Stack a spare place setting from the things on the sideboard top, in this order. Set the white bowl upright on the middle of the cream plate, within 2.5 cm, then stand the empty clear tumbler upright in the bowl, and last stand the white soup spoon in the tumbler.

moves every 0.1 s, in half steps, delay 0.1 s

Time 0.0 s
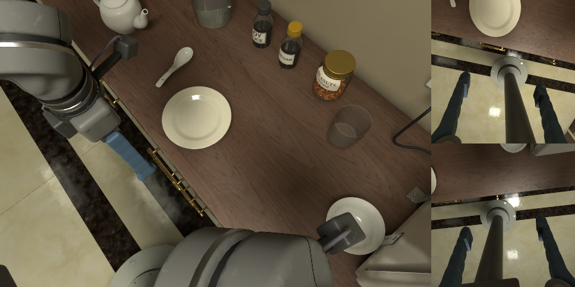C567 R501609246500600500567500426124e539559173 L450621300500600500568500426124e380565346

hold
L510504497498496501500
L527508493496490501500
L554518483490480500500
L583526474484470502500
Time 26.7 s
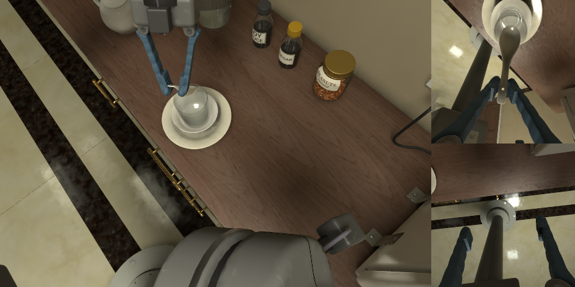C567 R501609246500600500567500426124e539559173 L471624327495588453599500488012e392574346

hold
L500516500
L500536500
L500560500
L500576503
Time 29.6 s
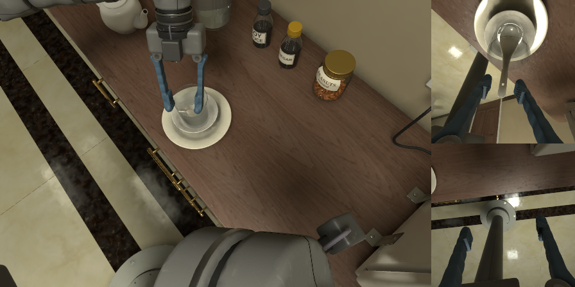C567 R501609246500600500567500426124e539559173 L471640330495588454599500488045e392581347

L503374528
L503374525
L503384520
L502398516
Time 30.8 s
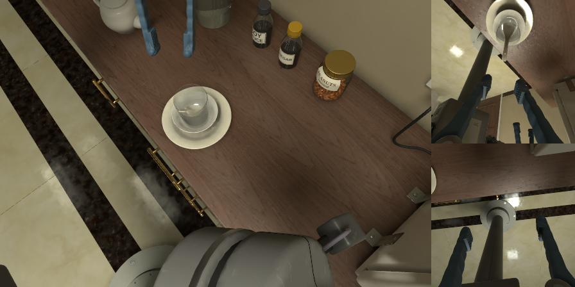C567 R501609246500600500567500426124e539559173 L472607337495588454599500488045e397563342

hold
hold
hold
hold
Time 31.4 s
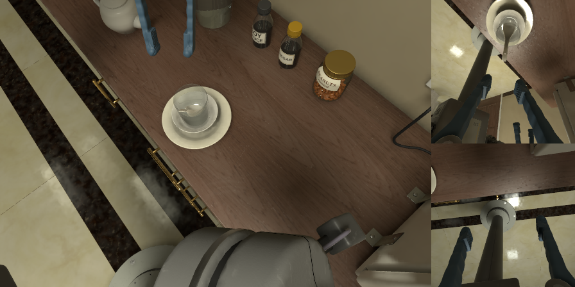C567 R501609246500600500567500426124e539559173 L472607337495588454599500488045e397563342

done
